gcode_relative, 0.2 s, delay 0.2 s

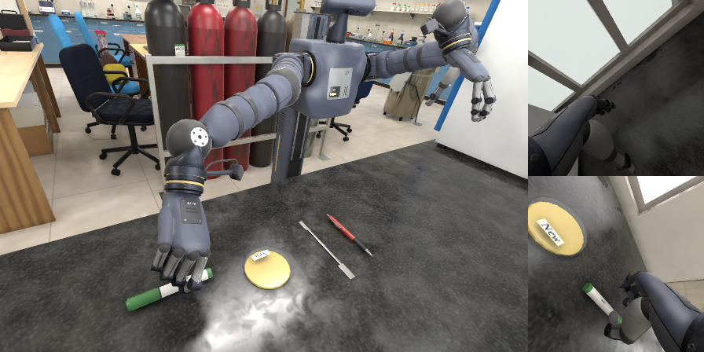R 573 -776 34, 0 -43 -90, 100 0 0, 16, tips 17 25 106, 17 69 108, 6 44 74, -10 40 66, -21 39 59. L 561 -61 243, 0 0 -100, -100 0 0, 96, tips 15 12 123, 21 -106 124, 4 -106 125, -13 -107 122, -28 -104 102. Camera 866 -823 409, -70 48 -53, 52 85 9

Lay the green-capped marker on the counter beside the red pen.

T1 G91 G1 X0.0 Y-0.4 Z-0.7 A-0.2 B-0.1 C-0.1 S16.5
